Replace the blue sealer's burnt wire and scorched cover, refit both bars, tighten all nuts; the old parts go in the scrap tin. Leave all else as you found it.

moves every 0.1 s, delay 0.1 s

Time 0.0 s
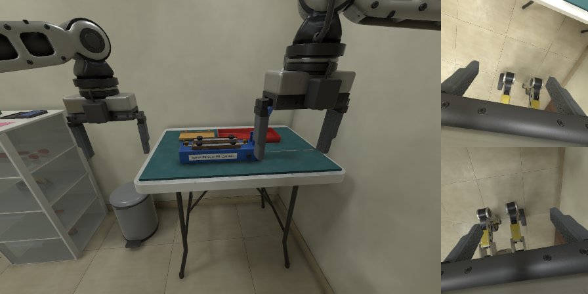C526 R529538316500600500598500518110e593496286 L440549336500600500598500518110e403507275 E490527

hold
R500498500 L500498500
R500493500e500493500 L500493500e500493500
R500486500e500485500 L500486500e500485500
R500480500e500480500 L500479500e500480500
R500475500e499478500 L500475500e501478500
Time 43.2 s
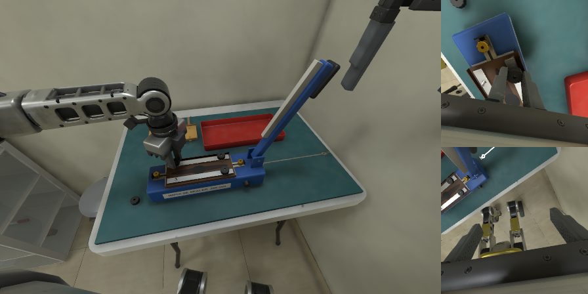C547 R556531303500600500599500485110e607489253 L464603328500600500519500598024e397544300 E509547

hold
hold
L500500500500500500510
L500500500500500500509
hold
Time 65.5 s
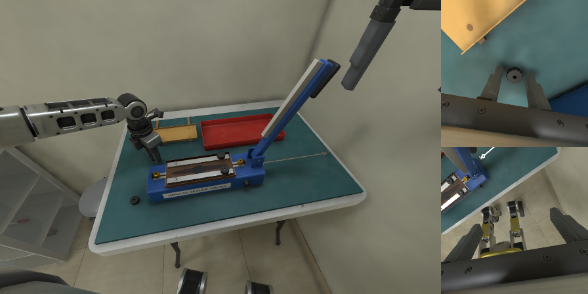C547 R556531303500600500599500485110e607489253 L437623348500600500579500439037e393547295 E509547

L504480500500505500500
L510470498500515500500
L519470496500528500500e503488505
L529478494500542500500e510490511
L536485493500552500500e515495514
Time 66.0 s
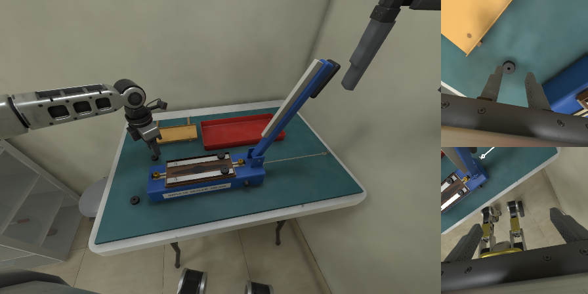C547 R556531303500600500599500485110e607489253 L441611348500600500563500423037e393543296 E509547

L537487493500555501500e516495514
L536487493500554500500
L537487492500554500500
L537487492500555500500
L537488492500555500500
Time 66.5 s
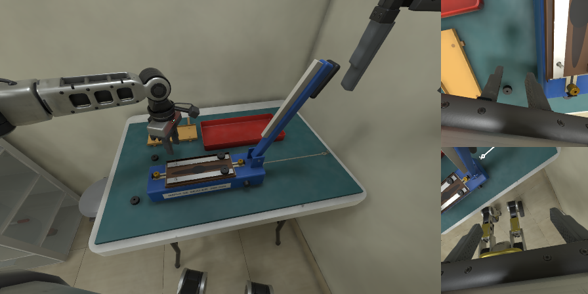C547 R556531303500600500599500485110e607489253 L463603343500600500459500409037e404540305 E509547

L537489492500554500500e524494514
L537490492500554500500e524491513
L537491491500555500500
L537493491500555500500
L535495491500552500500
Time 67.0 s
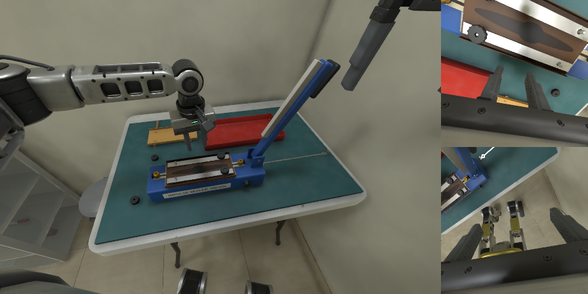C547 R556531303500600500599500485110e607489253 L484597339499600500401499489037e418537313 E509547

L531498491500547500500
L525499492500538500500
L519500494499527499500
L512501497499517499500e509498502
L505501498500508500500
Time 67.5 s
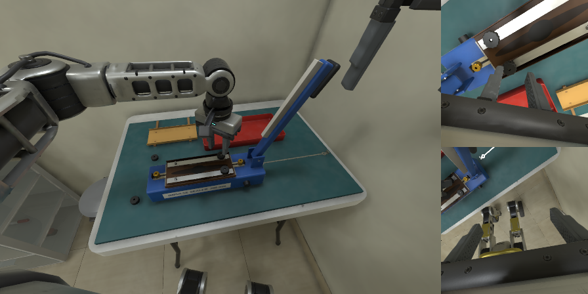C547 R556531303500600500599500485110e607489253 L498596335500600500417500556037e429537315 E509547

L501500500501503500500
L500500500
hold
hold
L500507500499500500496
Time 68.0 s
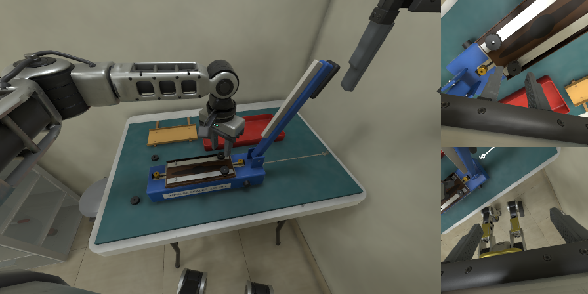C547 R556531303500600500599500485110e607489253 L498597335500600501420500561037e429537315 E509547

L500514500
L500515500
L500511500
L500507500
hold
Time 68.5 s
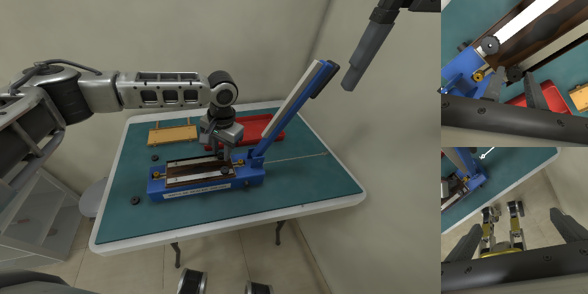C547 R556531303500600500599500485110e607489253 L498603335500600500420500561033e429540315 E509547

hold
hold
L500500500500500500467
hold
hold
hold
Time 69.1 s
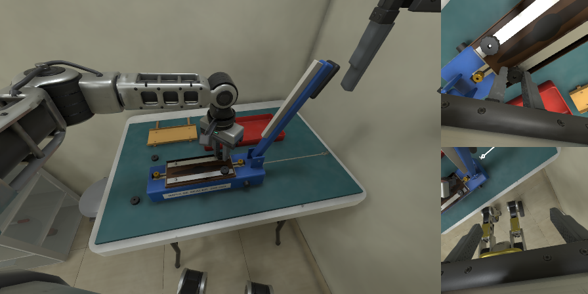C547 R556531303500600500599500485110e607489253 L498603335500600500420500561024e429540315 E509547

L500500500500487500500
L500500500500465500500
L500499500500448500500e500501500
L500499500500443500500
L500499500500443500500
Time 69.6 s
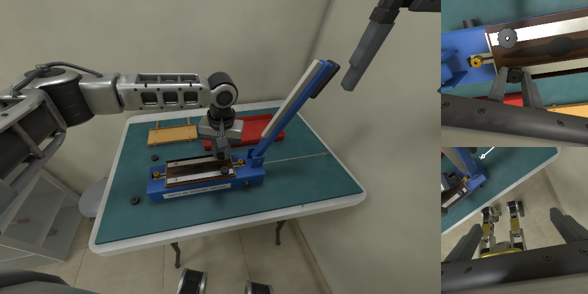C547 R556531303500600500599500485110e607489253 L498603334500600500400500498024e429541315 E509547

L500499500500443501500e501501500
L500499500500442501500
L500499500500442500500
L500499500500442500500
L500499500500443500500e500501500
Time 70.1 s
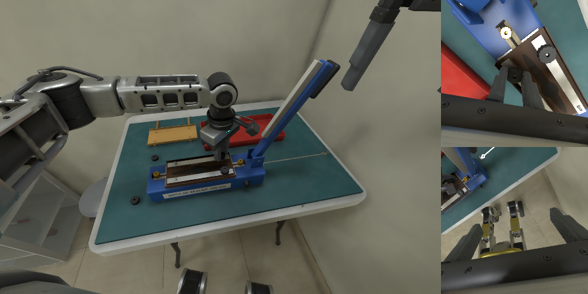C547 R556531303500600500599500485110e607489253 L498603334500600500454500411024e429543315 E509547

L500499500500443500500
L500499500500442500500
L500499500500442500500e501502500
L500499500500443500500
L500499500500443500500
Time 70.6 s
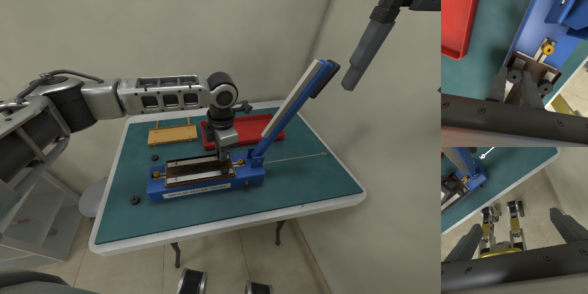C547 R556531303500600500599500485110e607489253 L498603334500600500548500412024e429544315 E509547

L500499500500442500500
L500499500500442500500e501501500
L500499500500443500500
L500499500500443500500
L500499500500442500500
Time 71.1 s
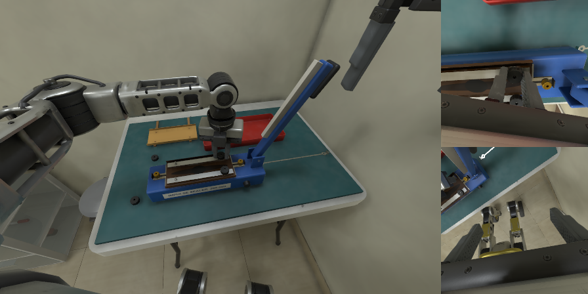C547 R556531303500600500599500485110e607489253 L498603334500600500599500511024e429547314 E509547

L500499500500442500500
L500499500500443500500e499504499
L500499500500443500500
L500499500500442500500
L500499500500455500500e499503499
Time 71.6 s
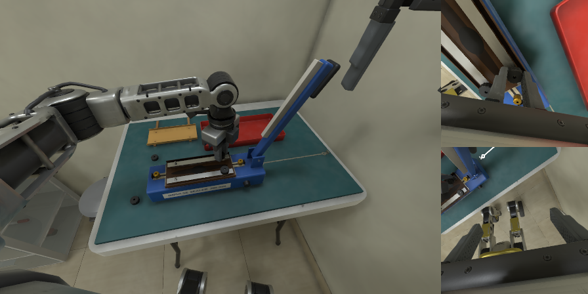C547 R556531303500600500599500485110e607489253 L498603334500600500537500593024e429550314 E509547

L500500500500479500500
L500500500500495500500
hold
hold
L500500500500500500510
L500500500500500500509
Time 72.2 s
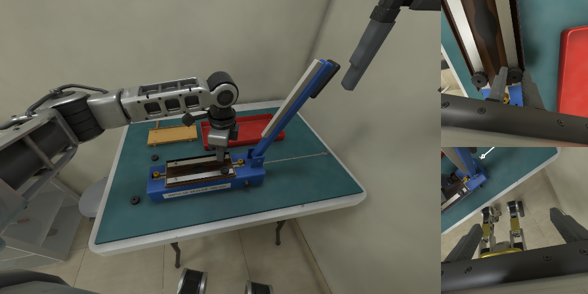C547 R556531303500600500599500485110e607489253 L498603334500600500519500598028e429550314 E509547

hold
hold
L500500500500513500500
L500500500500535500500
L500500500500551500500
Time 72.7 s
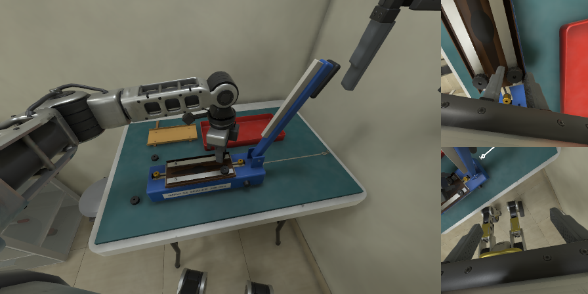C547 R556531303500600500599500485110e607489253 L498603334500600500542500591033e429550314 E509547

L500500500500556500500e498492501
L500500500500557500500
L500499500500557500500
L499500500500557500500
L500500500500557500500
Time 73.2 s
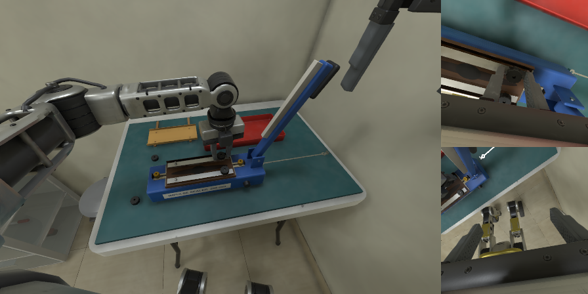C547 R556531303500600500599500485110e607489253 L498603334500600500600500507033e429547314 E509547

L500500500500557500500e499494501
L500500500500557500500
L500500500500557500500
L500500500500557500500e500494501
L500500500500557500500
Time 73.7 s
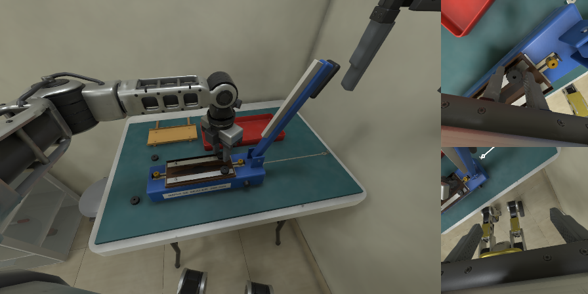C547 R556531303500600500599500485110e607489253 L498603334500600500554500416033e429544315 E509547

L500500500500557501500
L500500500500557501500
L500500500500557500500
L500500500500557500500e501494501
L500500500500557500500
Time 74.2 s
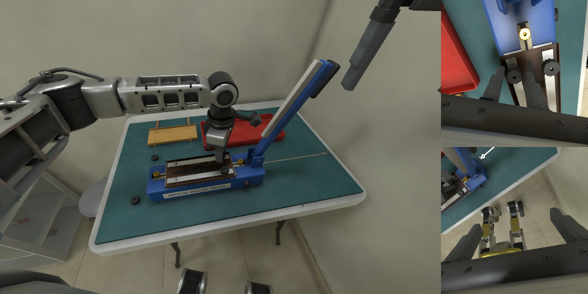C547 R556531303500600500599500485110e607489253 L498603334500600500452500412033e429542315 E509547

L500499500500557500500
L500500500500557500500
L500500500500557500500
L500500500500557500500e501494501
L500500500500544500500
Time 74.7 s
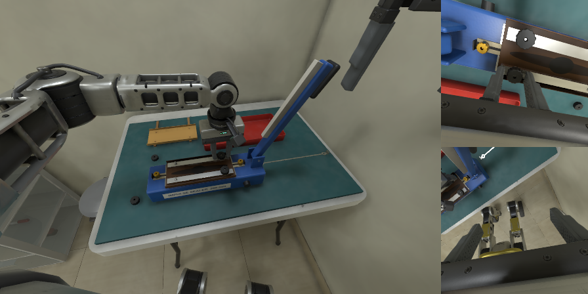C547 R556531303500600500599500485110e607489253 L498602334500600500400500500033e429541315 E509547

L500500500500521500500
L500500500500506500500
hold
hold
L500500500500499500467
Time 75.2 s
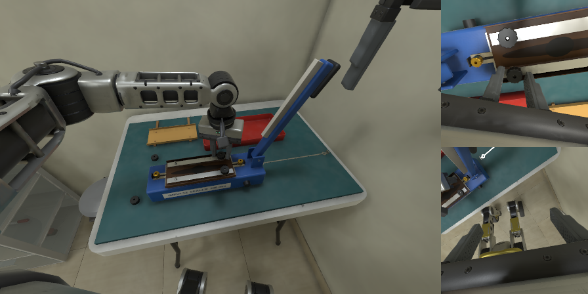C547 R556531303500600500599500485110e607489253 L498602335500600500402500519033e429540315 E509547

hold
hold
hold
L500500500500487500500
L500500500500464500500
L500500500500449500500
